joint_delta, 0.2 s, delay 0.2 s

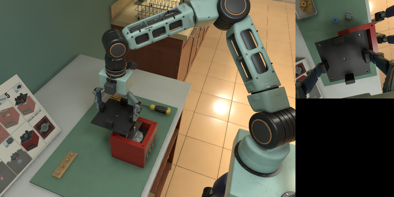R joints 47 49 76 98 -50 73 -50, 527 23 220, 2 0 -100, -100 -1 -2, 131. Torso joints 430. Base. Camera 223 575 855, 24 -70 -67, -93 -36 5

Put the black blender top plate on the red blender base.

R555478516641493424561491
